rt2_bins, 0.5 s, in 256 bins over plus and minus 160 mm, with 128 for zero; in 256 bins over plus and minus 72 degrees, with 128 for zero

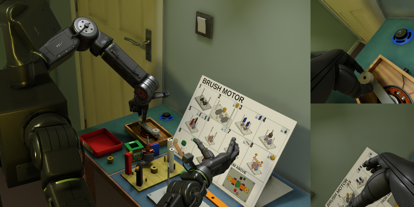R 505 -221 250, 43 89 16, 90 -43 1, 81, tips 13 -10 103, 18 89 104, 3 90 105, -11 90 102, -24 88 86. L 525 307 61, 0 0 -100, -10 -100 0, 12, tips 14 -22 104, 12 -55 105, 5 -38 53, -9 -36 47, -18 -35 43. Base. Camera -99 -1059 884, 40 80 -45, 90 -45 0

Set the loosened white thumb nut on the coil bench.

0 128 128 128 128 128 128 0 128 128 128 128 128 128 128 128 128 128 128 128 128 128 128 125 130 139 128 128 125 255 128 128 128 128 128 128 128 128 128 128 128 128 128 128 128 128 128 128
